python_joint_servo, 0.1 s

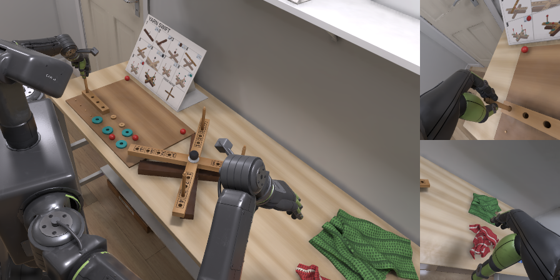R joints 86 66 -51 112 -104 97 -140, 458 -314 367, 0 0 -100, 100 0 0, 96, tips 15 -12 123, 21 106 124, 4 106 125, -13 107 122, -28 104 102. L joints 92 109 -105 84 62 -50 51, 270 751 122, 0 0 -100, -47 -88 0, 3, tips 15 -38 124, 23 -54 125, 6 -58 125, -10 -40 62, -21 -39 56. Torso joints 435. Base. Camera 74 -659 1023, 39 63 -67, 89 -45 9
right.servo_j([1.504, 1.154, -0.885, 1.963, -1.812, 1.689, -2.441])
right.gripper.move(0.096)
right.move_thumb(0.015, -0.012, 0.123)
right.move_index(0.021, 0.106, 0.124)
right.move_middle(0.004, 0.106, 0.125)
right.move_ring(-0.013, 0.107, 0.122)
right.move_little(-0.028, 0.104, 0.102)
left.servo_j([1.614, 1.896, -1.841, 1.462, 1.081, -0.864, 0.882])
left.gripper.move(0.003)
left.move_thumb(0.015, -0.038, 0.124)
left.move_index(0.023, -0.054, 0.125)
left.move_middle(0.006, -0.058, 0.125)
left.move_ring(-0.010, -0.040, 0.062)
left.move_little(-0.021, -0.039, 0.056)
torso.move(0.435)
base.move(0.000, 0.000, 0.000)

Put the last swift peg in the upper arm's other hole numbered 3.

left.servo_j([1.614, 1.897, -1.839, 1.462, 1.082, -0.866, 0.880])
left.gripper.move(0.000)
left.move_thumb(0.016, -0.048, 0.121)
left.move_index(0.022, -0.050, 0.123)
left.move_middle(0.005, -0.052, 0.123)
left.move_ring(-0.010, -0.040, 0.059)
left.move_little(-0.021, -0.039, 0.054)
